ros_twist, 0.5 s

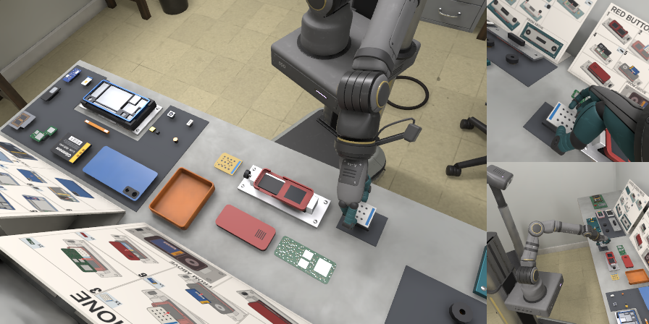R 412 432 37, -12 27 -96, 93 36 -1, 23, tips 13 14 91, 13 63 92, 5 37 53. Base. Camera 696 548 626, -28 -48 -83, -79 61 -9

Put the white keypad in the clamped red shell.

twist: {linear: {x: 0.094, y: -0.189, z: 0.020}, angular: {x: -0.12, y: 0.04, z: 0.01}}
gripper: {position: 0.008}
thumb: {thumb_x: 0.000, thumb_y: -0.008, thumb_z: 0.002}
index: {index_x: 0.000, index_y: 0.006, index_z: 0.004}
middle: {middle_x: 0.000, middle_y: 0.000, middle_z: 0.000}
cmd_vel: {linear: {x: 0.000, y: 0.000}, angular: {z: 0.000}}
